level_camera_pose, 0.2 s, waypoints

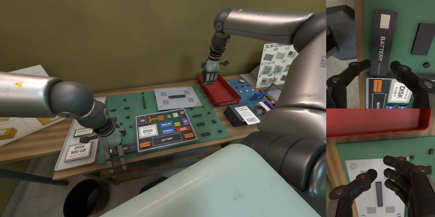R 265 414 566, -1 100 0, 21 0 -98, 10, tips 0 -15 144, 23 13 147, 0 13 147, -23 13 146. L -189 469 183, 0 100 3, -21 -3 98, 31, tips 0 25 145, 23 -102 129, 0 -24 147, -23 -102 129. Base. Head -25 50. Camera 550, 0 77 64, 100 0 0
R566604391499600500521500402010t500500500i500500500m500500500r500500500 L453617296500600503479497598031t500500500i500500500m500500500r500500500 B500500500 E500500

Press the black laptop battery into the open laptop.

Rm500501500r500501500 L451617295499600503479497598031r500499500 E501500
